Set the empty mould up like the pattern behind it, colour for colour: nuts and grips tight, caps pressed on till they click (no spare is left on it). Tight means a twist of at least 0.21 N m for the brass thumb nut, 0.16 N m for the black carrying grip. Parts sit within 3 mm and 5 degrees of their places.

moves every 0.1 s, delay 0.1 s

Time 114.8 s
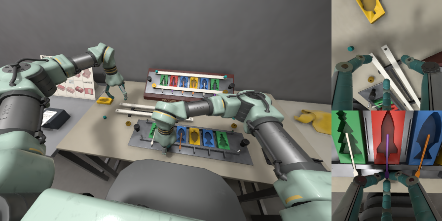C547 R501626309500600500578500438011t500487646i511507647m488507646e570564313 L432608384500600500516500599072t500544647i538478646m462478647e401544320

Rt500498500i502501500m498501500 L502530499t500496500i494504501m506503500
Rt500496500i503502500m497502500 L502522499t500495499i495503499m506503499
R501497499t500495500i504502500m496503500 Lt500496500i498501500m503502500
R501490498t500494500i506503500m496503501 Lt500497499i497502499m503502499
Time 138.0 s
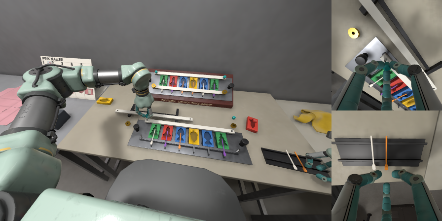C547 R649618281500600500572500431027t500478646i519511647m481511646e644552210 L475613350500600500535500594014t500516647i512493647m488493647e408549326

hold
R499499499
hold
R499500499t500501500i497498499m502499500 L498500498t500491495i490507494m511506494
R499501499500501500500t500507498i491494496m509495497 L497502496500501500500t500485492i482511489m518510489
R499502499t500501500i497498499m502499500 L497505496500503500500t500482490i478514485m522513485
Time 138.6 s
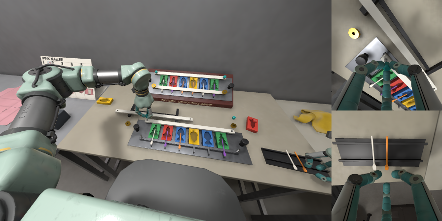C547 R649619281500600500572500431025t500479646i517510646m482510646e644552210 L475614350500600500535500594013t500515646i512493647m488493646e408549326

R499503499t500507497i491495496m508495496 L497508496500504500500t500481489i477514483m523514483
R499504499t500498501i503502502m498502501 L498509498500509500500i477514483m523514483
R499504499t500503499i498499499m504498499 L498510499500515500500
R499504499t500497502i505503503m496503503 L499509499500521500500t500480489i476515483m524514483
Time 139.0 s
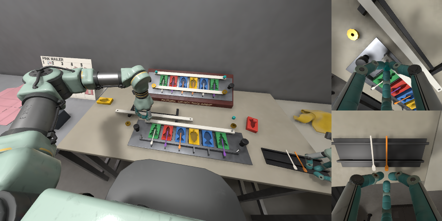C547 R649620281500600500572500430015t500483645i512507645m487507645e644552211 L474616349500600500540500591011t500515646i512493646m489493646e408550326

R499505499m497502502 L499509499500525500500
R498507500 L499508499501522500500
R498510499 L499508499
R498513499 L499509499500507500500
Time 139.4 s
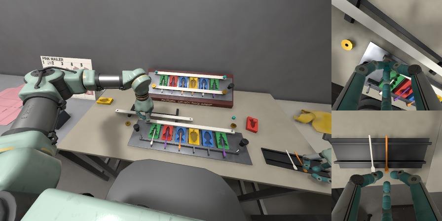C547 R649622281500600500572500430020t500481647i516509647m484509647e644553211 L474619349500600500562500579011t500515646i512493646m489493646e408550326

R499516499 L499509499
R499514499 L499509499
hold
hold
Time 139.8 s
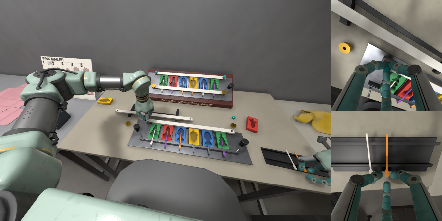C547 R649628281500600500572500430021t500481647i516509647m484509647e644553212 L474621349500600501565499576011t500514646i512493646m489493646e408551326

Lt500480489i475515482m523516483
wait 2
L498503498t500485492i480512487m518513488
L498500498t500488494i484509490m514510491
L498498498t500491496i487507493m511509494
L499498499t500492496i490506494m508507495
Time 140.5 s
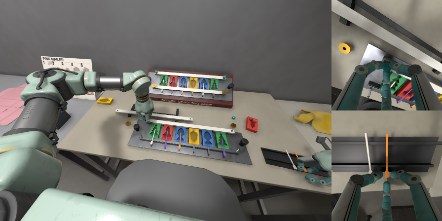C547 R649628281500600500572500430021t500481647i516509647m484509647e644553212 L474621349500600501565499576012t500515646i512493646m489493646e408551326

L499497499t500493497i491505495m507506496
L499496499t500494498i493505496m506505497
L499495499i493504497m506505497
L499495499t500495498i494504497m505505497
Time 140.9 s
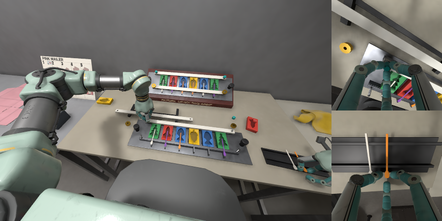C547 R649628281500600500572500430021t500481647i516509647m484509647e644553212 L474621349500600500565500576013t500516646i512493646m488493646e408551326

Lm505504497
hold
Li494503497
Lt500495498i495503497m505504498
Lm504504498
hold
Rt500505500i496497500m504497500 Lt500497499i497502499m502502499
R499499499 L499496499t500499500i500500501m500500499
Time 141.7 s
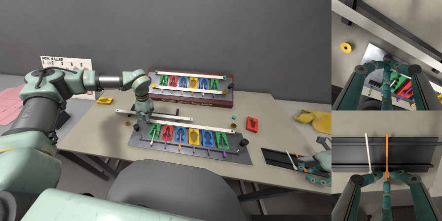C547 R649628281500600500572500430021t500481647i516509647m484509647e644553211 L474620349500600500565500576014t500516647i513493647m487493647e408550326

Rt500503500i498499500m502499500 Lt500501500i501499500m499499500
R499500499t500504498i494497497m505497497 L499496499t500503499i502499499m498499499
Rt500505498i493496497m506497497 L499494498t500504500i503498499m497498500
Rt500504498 L499488499t500508500i508496500m493496500
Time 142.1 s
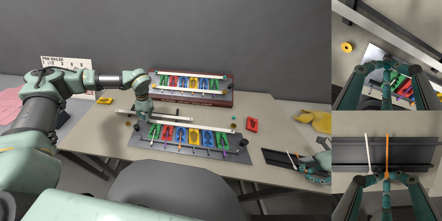C547 R649628281500600500572500430012t500486646i512507647m488507646e644553212 L474619349500600500565500576017t500518647i514492647m486492647e408550326

R499494500i496496498 L496478500500499500500t500506500i507496500m493496500
R499487499 L492468502500498500500
R496476500 L479465508500493500500
R491466500i497495498 L460469516500487500500
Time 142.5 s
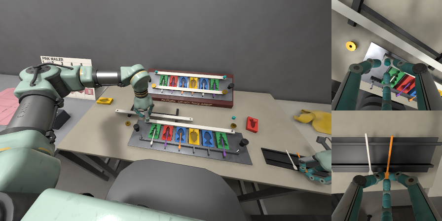C547 R649627281500600500572500430006t500487646i510507646m493504644e644553212 L473614349500600500564500577032t500525647i521488647m479488647e407546325

R475463504 L442478524500481500500
R453468508 L431487530500477500500
R434478513500499500500 L427494532500476500500
R423488514500498500500 L426498533500475500500
